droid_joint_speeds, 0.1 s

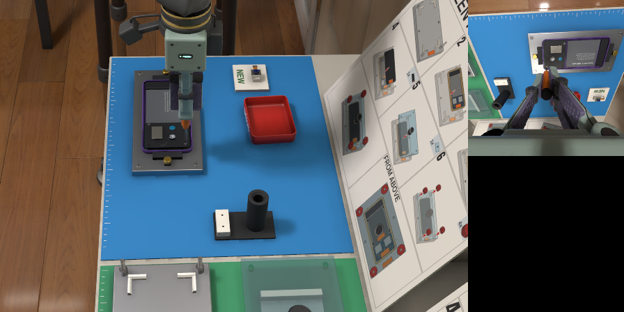R joints -56 108 88 96 -108 -90 -130, 744 58 105, 0 0 -100, -100 -1 0, 9. Torso joints 567. Camera 1552 73 851, -69 5 -72, 2 100 5

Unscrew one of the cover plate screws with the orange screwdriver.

[0.00, 0.02, -0.04, -0.02, -0.02, -0.05, 0.04, 1.00, 0.000]
